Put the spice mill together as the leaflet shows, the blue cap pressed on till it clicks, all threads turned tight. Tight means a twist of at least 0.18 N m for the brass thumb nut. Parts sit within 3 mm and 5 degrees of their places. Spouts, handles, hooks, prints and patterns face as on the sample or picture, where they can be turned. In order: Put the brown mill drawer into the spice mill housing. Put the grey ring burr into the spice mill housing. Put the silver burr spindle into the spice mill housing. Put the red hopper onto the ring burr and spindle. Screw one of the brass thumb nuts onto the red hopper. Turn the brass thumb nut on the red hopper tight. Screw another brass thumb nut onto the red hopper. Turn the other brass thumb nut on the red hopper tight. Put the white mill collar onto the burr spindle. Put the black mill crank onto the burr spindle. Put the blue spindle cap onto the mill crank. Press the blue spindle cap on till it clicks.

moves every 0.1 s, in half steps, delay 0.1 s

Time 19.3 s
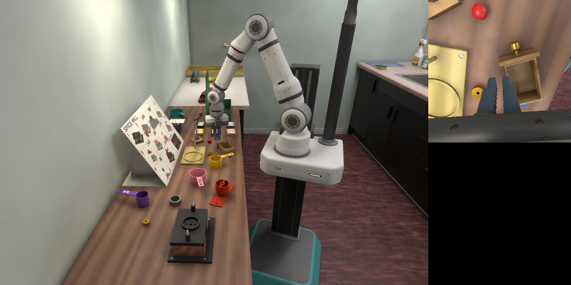C526 R505654575500600500599500517008e551518551

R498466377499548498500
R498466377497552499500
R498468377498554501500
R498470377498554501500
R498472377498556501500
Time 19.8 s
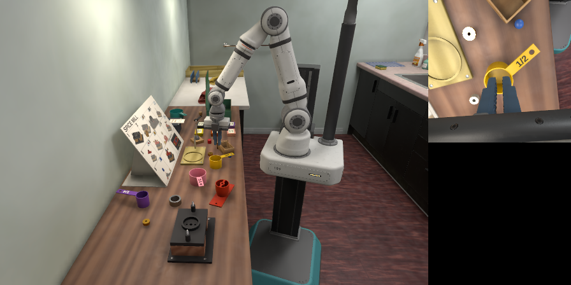C526 R505645541500600501596500470008e562512535

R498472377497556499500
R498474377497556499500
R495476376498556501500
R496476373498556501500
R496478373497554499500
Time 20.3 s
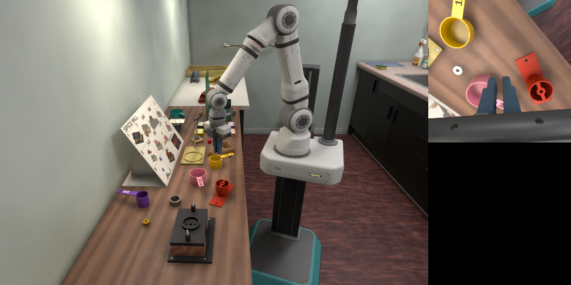C526 R504637507500600501568501427008e566511525

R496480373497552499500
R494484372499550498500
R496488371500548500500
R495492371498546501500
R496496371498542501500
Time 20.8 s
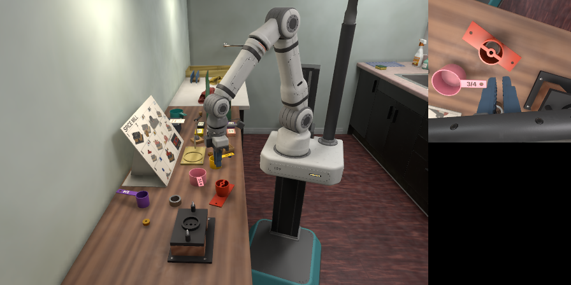C526 R504632473500600501526501403008e563513513

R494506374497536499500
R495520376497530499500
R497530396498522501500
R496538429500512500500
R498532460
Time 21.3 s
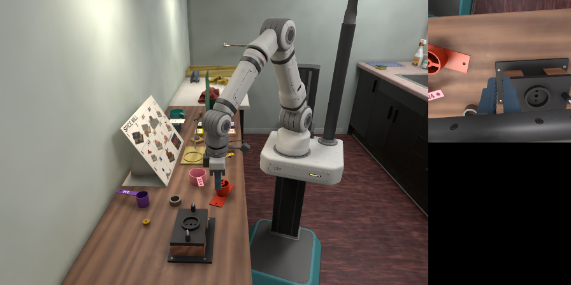C526 R503635440500600500495500400008e556521495

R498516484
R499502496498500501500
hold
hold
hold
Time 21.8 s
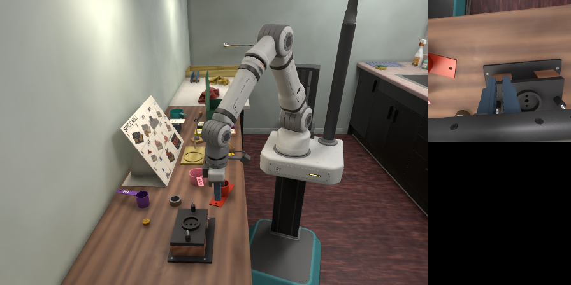C526 R503639435500600500493500400008e553525490

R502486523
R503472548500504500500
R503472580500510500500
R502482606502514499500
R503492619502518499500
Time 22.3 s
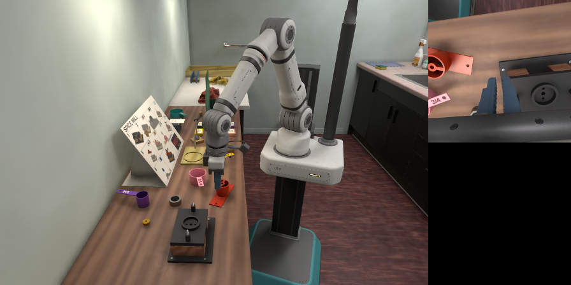C526 R503635448500600500488500401008e556520497

R504496623504522499540
R504500623504524499540
R503502621504526499540
R503504621504528499540
R504506623506530500540
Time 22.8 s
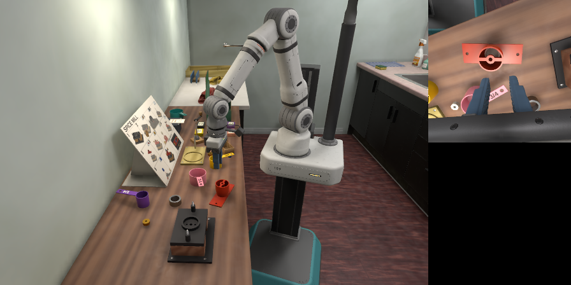C526 R504634481501600502467502406031e562513514

R504508623506530500540
R503510621504532499500
R503510621504532499500
R504512623506532498500
R503512621505532496500
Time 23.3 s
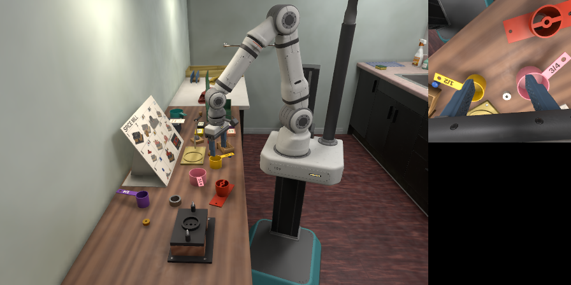C526 R505637514504600504441505420076e566511525

R503512621505532496500
R503514621504532499500
R503516621504530499500
R504516623505528496500
R502518621505526496500
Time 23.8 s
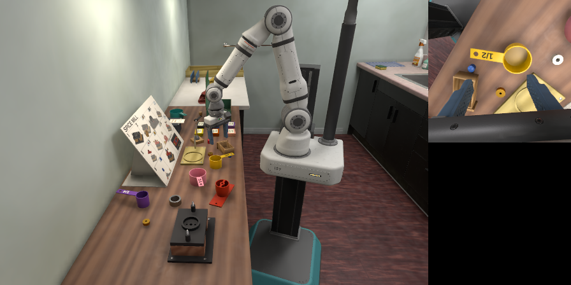C526 R507641548508600504420509441076e563511535

R503522619504524499500
R505524618504524499500
R502528617503520497500
R503534608501516497500
R504538582502510499500
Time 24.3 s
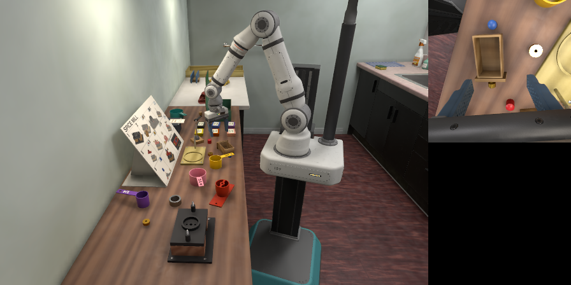C526 R508647579511599504410512459076e555516549

R502536551
R500522523
hold
hold
hold
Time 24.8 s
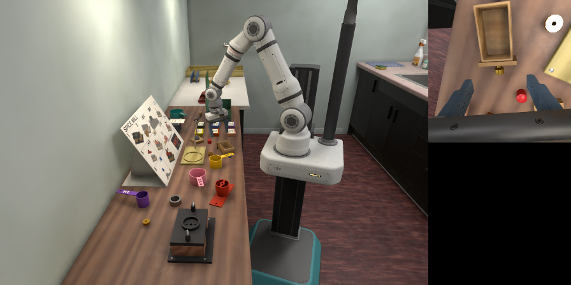C526 R509653589511599504408512462076e549520557

R501524502500500500460
R504548505
R507562506
R506562504
R505550502
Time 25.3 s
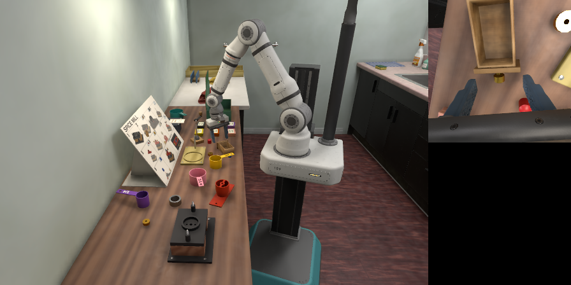C526 R510664590512599504408512462061e544524561

R503534501
R503518501
hold
hold
R500498500500498500473
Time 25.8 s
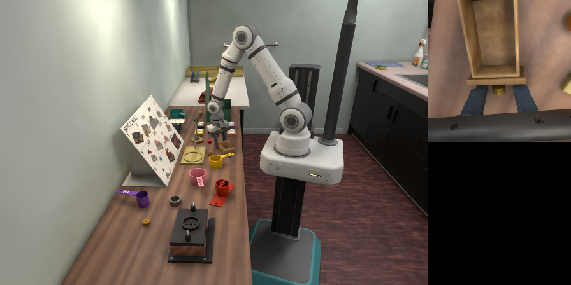C526 R511671590511599504408512462036e539529565

hold
hold
hold
hold
hold
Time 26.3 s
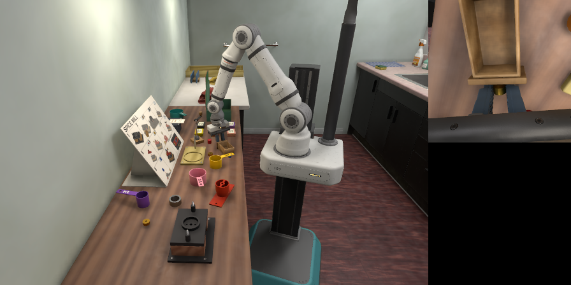C526 R511670590511599504409512461016e539529565

R499496498
R500472496
R500452494500498500500
R500464496
R502488499
hold
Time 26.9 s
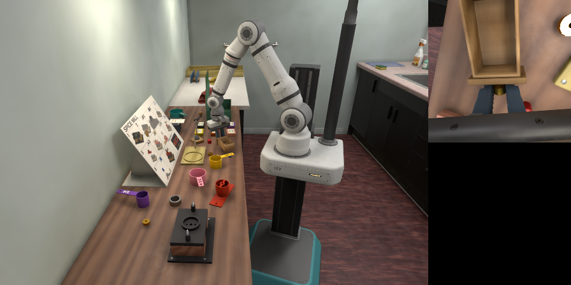C526 R511663589511599504409512460016e544524561

R500500500
R500492494500496500500
R496458474500474500500
R495422448499452498500
R495414425497436499500
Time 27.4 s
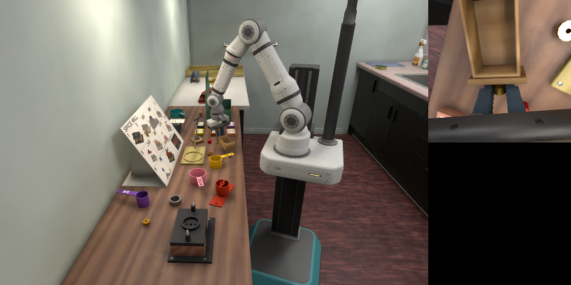C526 R510660587511599505413512453016e546522558

R492430413497428499500
R491448409497424497500
R491460409497424497500
R490470412497424497500
R490476414499424496500
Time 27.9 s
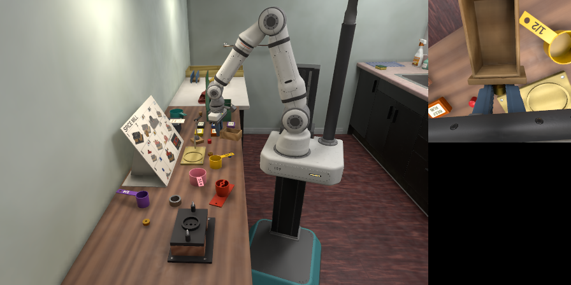C526 R508642564507599510461513409016e562512540

R491480416499424496500
R492484417499424496500
R491486420499424498500
R490488423499424498500
R490488423499424498500
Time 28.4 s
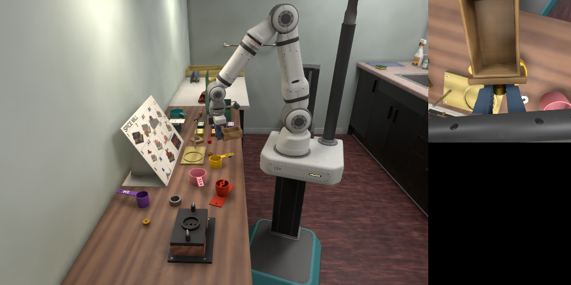C526 R506636541501599514532513406016e569510532

R490490423499424496500
R490492423499424498500
R490492423501424497500
R491494422501424497500
R491496422502424499500
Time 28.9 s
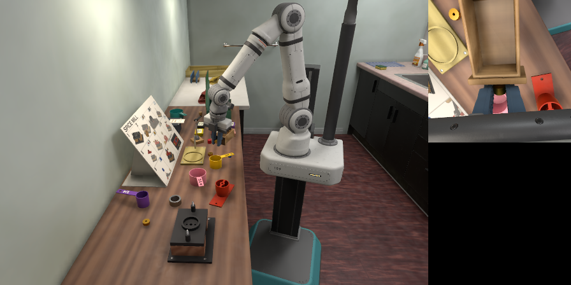C526 R503633520494599513587512451016e571510527

R491496420500424500500
R490496418500426500500
R490496418502426499500
R491498416502424499500
R490498412501424502500
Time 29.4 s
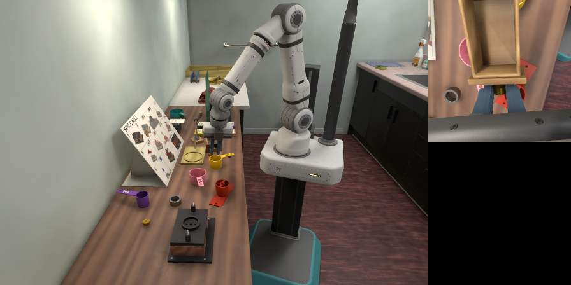C526 R501632497487599508597511521016e570510522

R491500409501424502500
R491500405501424502500
R490502401501424502500
R489506393501424502500
R491510386501426502500
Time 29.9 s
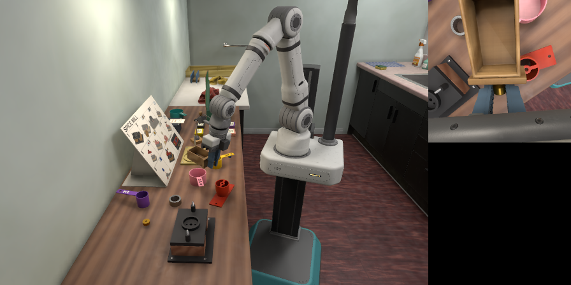C526 R498633472483598499558511581016e565513513

R489514382499432503500
R491518388498442501500
R492524413498466501500
R494526445498486501500
R498516473
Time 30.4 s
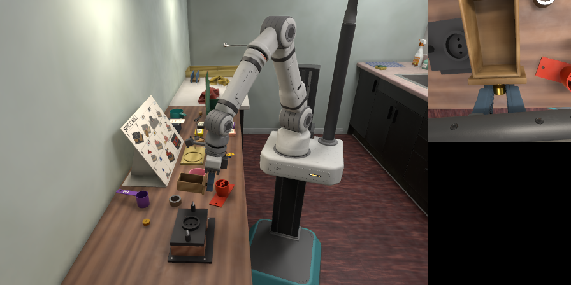C526 R496637442485598490506511599016e556520498

hold
hold
hold
hold
hold
R525502488
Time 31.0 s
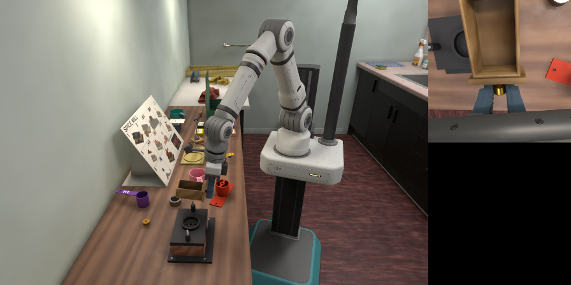C526 R496639439485598489505512599016e555521496

R551508472501500497500
R578516457500500494500
R590524450500500489500
R591536448499500487500
R586550450499500487500
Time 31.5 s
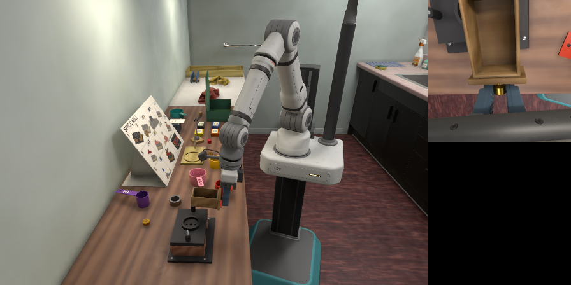C526 R511643430489599489505511599016e559522491

R561568457498500490500
R533578468499500492500
R506572483
R490558491
R482540498
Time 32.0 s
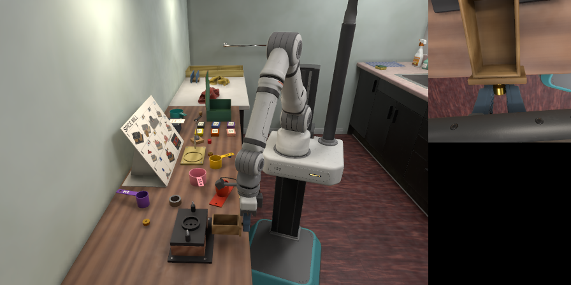C526 R525661420497599489506511599016e557530477

R479526502
R479514502
R477506502
R475500503
R471498503
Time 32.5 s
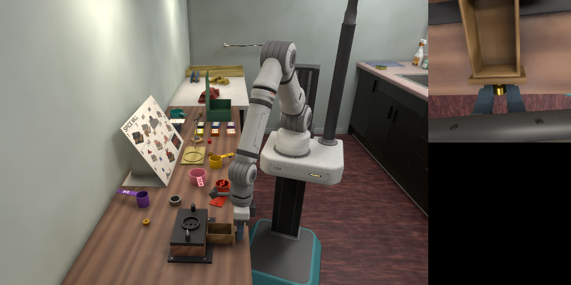C526 R519668420497599489506511599016e552535474

R463500504
R454500503
R450500504
R450498504
R454500503
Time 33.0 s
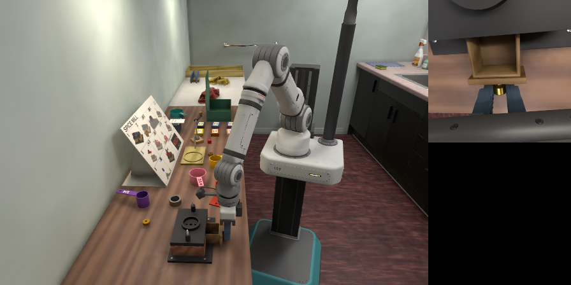C526 R508668421497599489506511599016e547538475

R460500502
R468500501
R477500502
R487500501
hold
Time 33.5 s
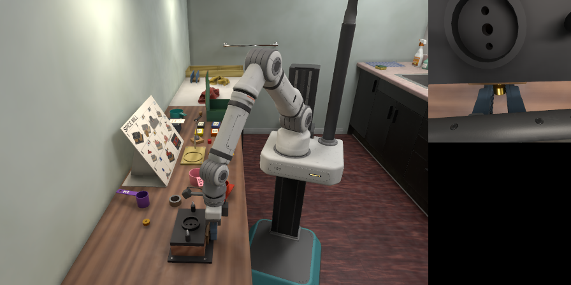C526 R498668421497599489506511599016e542541475

hold
R496500501500500500514
hold
hold
hold
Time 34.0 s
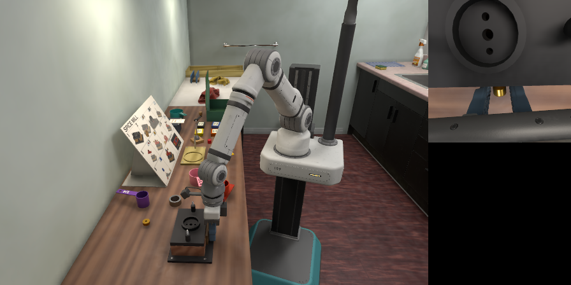C526 R498668421498599489506511599029e541541475

R506486504
R511464511499500503500
R512450538502498510537
R507446579504494522500
R494454603505492530500
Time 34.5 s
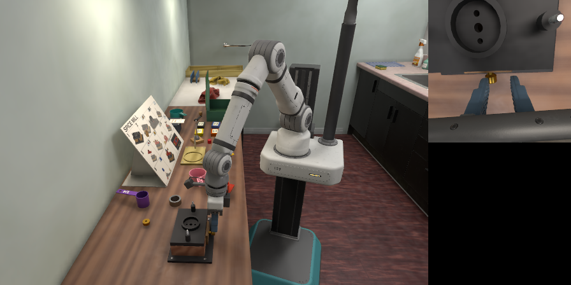C526 R500660427492599490504511599030e545535480

R477464607507492534500
R466474595507492534500
R461482577505492530500
R460488564506494528500
R459492554506494526500
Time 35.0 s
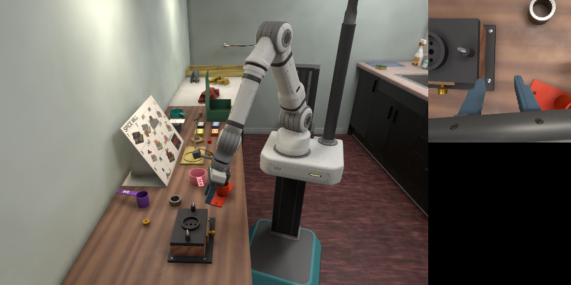C526 R492652453464593492494506600045e553522495

R454492548503494525500
R450494547502496523500
R442496546500496523500
R430504542501494525500
R421510539501494525500
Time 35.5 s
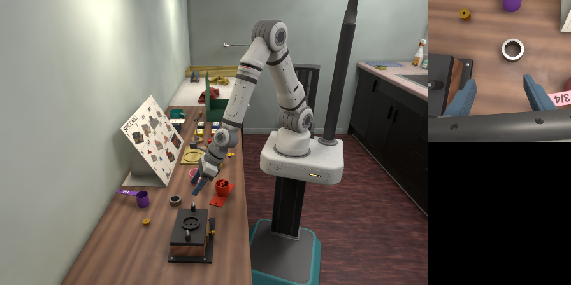C526 R478651466444583492489502599067e550522500

R432520528501496519500
R450526515500498511500
R472520506
R491508504499500503500
hold
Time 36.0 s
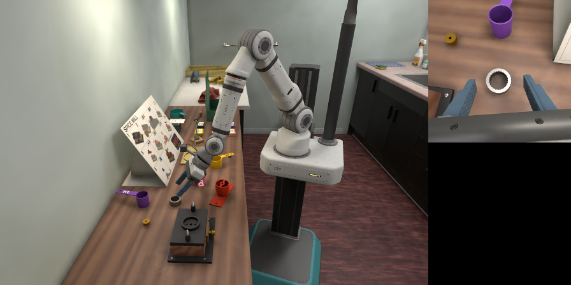C526 R464656472435576491486500599067e539528499

hold
hold
hold
R492514495
R483530489
R479540491
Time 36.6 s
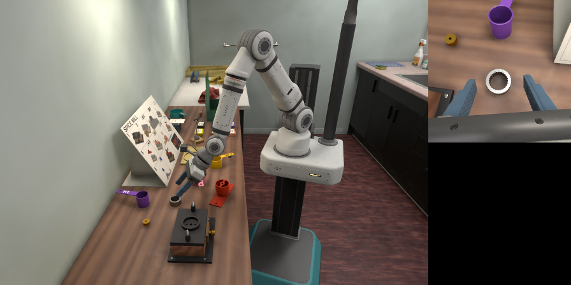C526 R464657471435575491486500599067e537529499

R483540496
R487534499
R491524499502500499476
R496512500
hold
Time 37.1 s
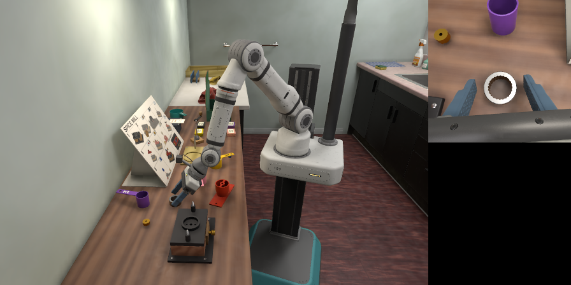C526 R459667470435576491486500599067e530537495

hold
hold
hold
R499496498
R496476489
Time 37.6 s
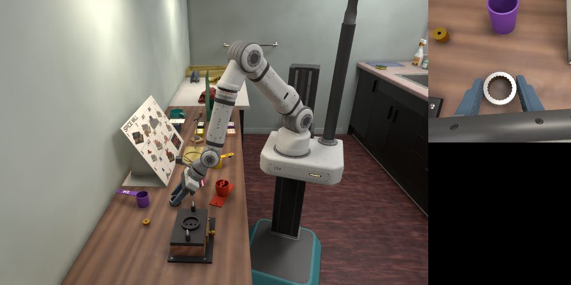C526 R459667470435576491486500599047e530537495

R490452474498500501494
R489438444
R489434416
R499438397
R515442394
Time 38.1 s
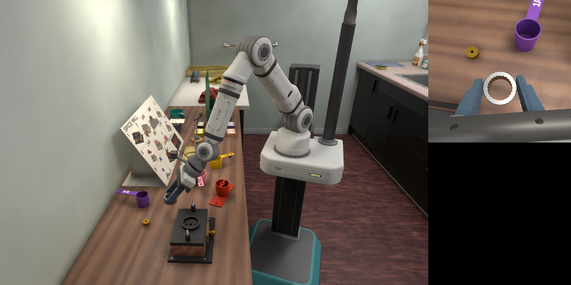C526 R457653455435576491486500599047e537532493

R535450397
R555456402
R571468413
R579482427
R564502448
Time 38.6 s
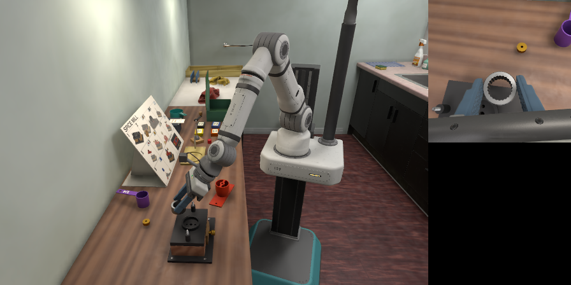C526 R471642429435576491486500599046e549530484

R544516468
R520516486
hold
R501498502
hold
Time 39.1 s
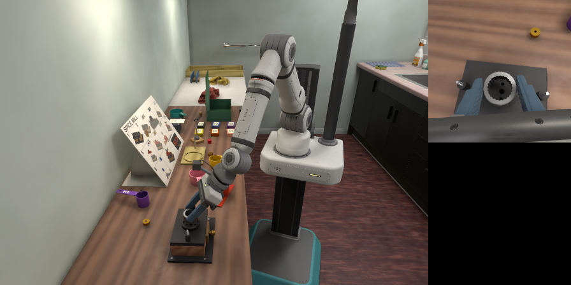C526 R479645423435576491486500599046e553531479

hold
R500498500
R500506500
R498520501501500502500
R498528501
R498528501
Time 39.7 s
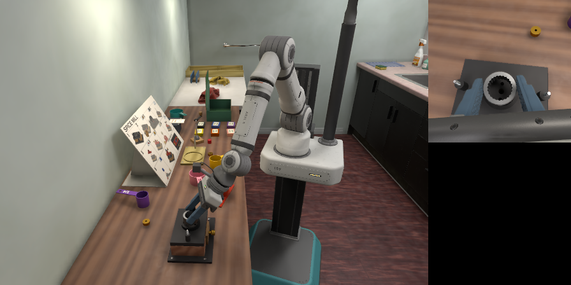C526 R479648423435575491486500599046e553532478

R500518500
R501508502
hold
hold
R500502500500500500514
hold
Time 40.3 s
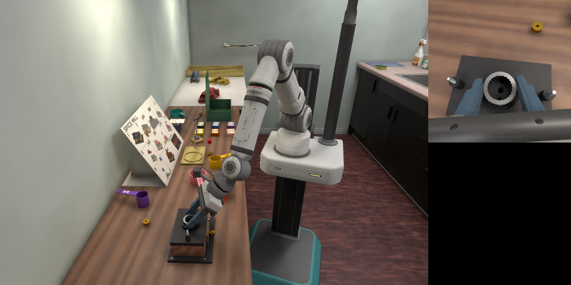C526 R478651423435575491486500599046e551534476

hold
R500500500
hold
hold
R504484505
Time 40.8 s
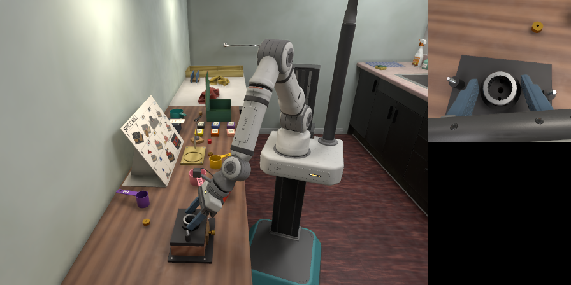C526 R478651423435575491486500599060e551534476

R511460511
R516442537500504500500
R514436576499510498500
R509446608499516498500
R506460622499520498500
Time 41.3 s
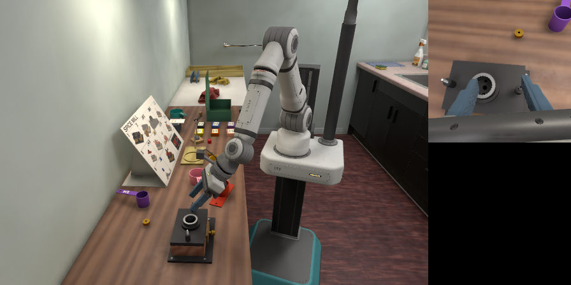C526 R481639434435575494491500600060e556526485

R506474626501524497471
R503480630502528499500
R501486632502530499500
R499490633501530497500
R499492633501532497500
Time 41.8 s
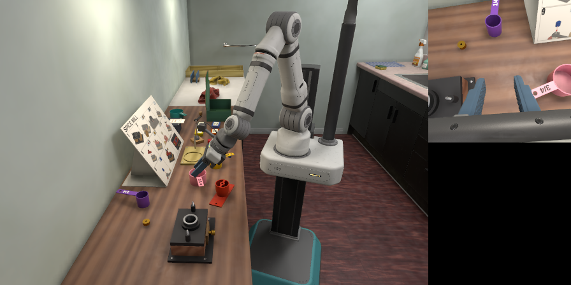C526 R482632469436576509515500599035e562516503

R500494635501534497500
R502496634499536498500
R499498633499536498500
R499500633501536497500
R499502633501536497500
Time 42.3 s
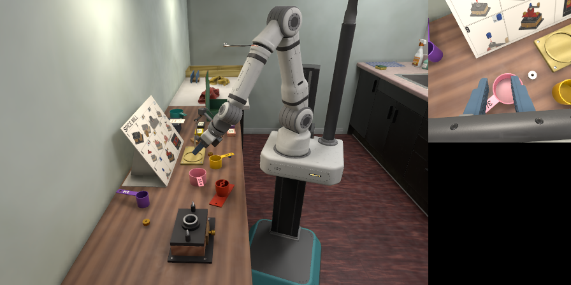C526 R482631506444578528545501589031e566512517

R501502632500536500500
R499502633500536500500
R499504633501534497500
R499506631501534497500
R498508629500532500500
